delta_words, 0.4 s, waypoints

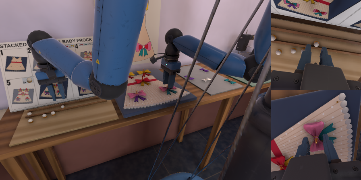R 164 342 654, 0 100 0, 37 0 -93, 34. L -326 328 520, 1 100 0, 93 -1 36, 24. Base. Camera 389, 0 50 87, 100 1 0

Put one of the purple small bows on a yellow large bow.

R right 36 up 22 away 36 ccw 20 open 4 B500500500
